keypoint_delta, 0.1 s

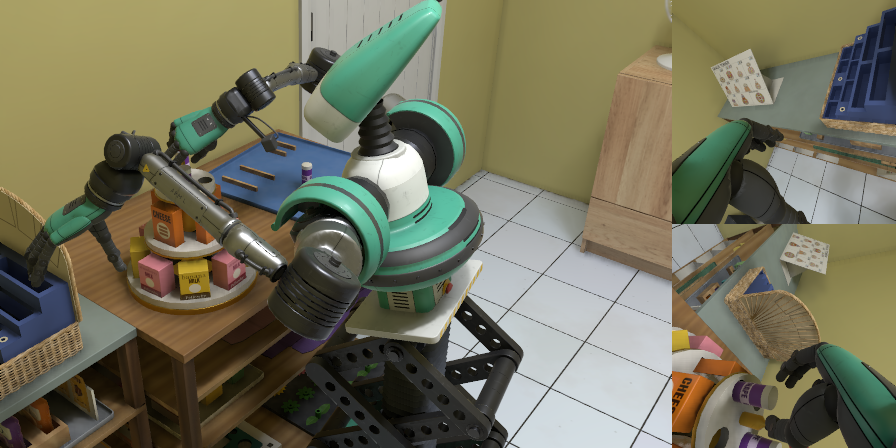R -293 686 1367, -43 78 46, -73 1 -69, 41, tips 15 19 124, 24 75 125, 7 75 125, -10 41 62, -21 39 56. L -380 664 959, 1 100 -1, 99 -1 16, 96, tips 15 12 123, 21 -106 124, 4 -106 125, -13 -107 122, -28 -104 102. Base. Camera 1753, 1 52 86, 100 -2 0

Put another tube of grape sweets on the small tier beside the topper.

R502452504504501504498501498t500499500i500501500m500501500r500500502l500500502 L500501500
